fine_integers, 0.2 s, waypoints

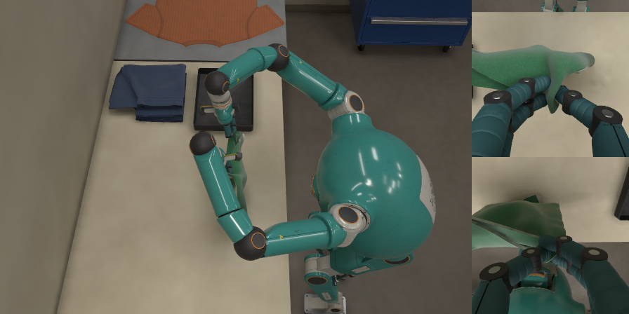R 473 -25 309, -16 -3 -99, 16 -99 0, 0, tips 0 -7 144, 12 -4 143, -12 7 146. L 465 119 277, -23 -25 -94, -16 96 -22, 2, tips 0 12 147, 12 -7 147, -12 -9 147. Base. Camera 306 1023 1651, 8 -58 -81, -99 -14 0
47253,-2540,30880,31059,2578,-2536,0,0,-676,14402,1151,-448,14337,-1152,743,14635,46510,11883,27692,1886,-28667,3435,231,0,1162,14672,1152,-697,14712,-1151,-860,14720,0,0,0

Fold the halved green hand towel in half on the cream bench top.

47074,-2474,29826,31057,2570,-2540,0,0,423,13850,1151,-836,14097,-1151,-259,14165,46507,11902,27694,1898,-28664,3412,0,0,-720,13796,1151,586,14135,-1151,458,14149,1,1,0
